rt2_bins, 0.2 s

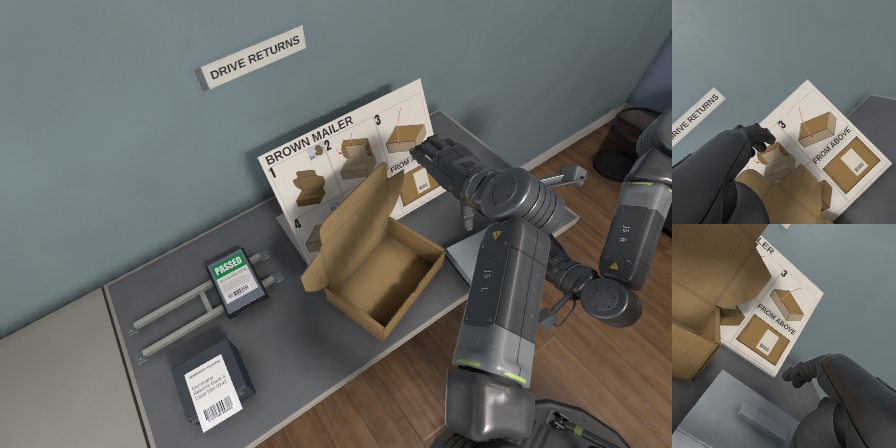R 464 -180 897, 45 -21 -87, 79 -35 50, 96, tips 15 -12 123, 23 105 125, 7 106 125, -10 40 66, -21 39 59. L 596 -104 1105, 27 -16 -95, -81 49 -32, 96, tips 15 29 113, 21 -123 113, 4 -123 115, -12 -123 111, -29 -119 90. Base. Camera 435 330 1644, 41 -39 -82, -77 -64 -8

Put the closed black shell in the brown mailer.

0 128 126 118 128 128 128 5 128 134 129 128 124 129 128 126 128 128 128 128 128 128 128 128 128 128 128 128 128 0 128 128 128 128 128 128 128 128 128 128 128 128 128 128 128 128 128 128
